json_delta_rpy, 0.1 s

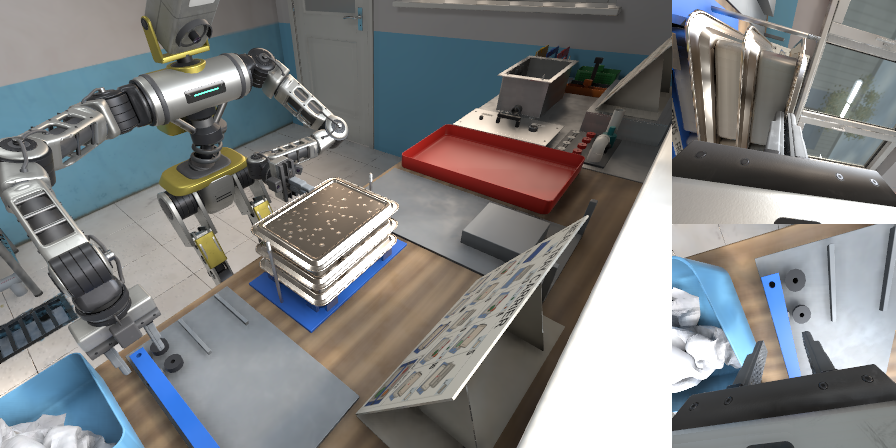R 533 -454 905, 0 0 -100, -3 100 0, 50. L 439 41 955, 100 3 -2, 2 0 100, 4. Base. Camera 1058 -453 1448, -58 54 -61, 72 69 -7

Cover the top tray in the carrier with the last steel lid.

{"left": {"grip": 0.21}}
